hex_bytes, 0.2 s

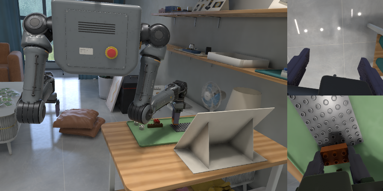R 232 535 1207, -1 100 1, 7 1 -100, 47. L -506 525 1146, 0 100 0, 99 0 10, 94. Base. Camera 591, 2 31 95, 100 -8 0

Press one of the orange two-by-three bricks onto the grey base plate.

89B81B85F7F28125F89C0800800800800800800000800800800
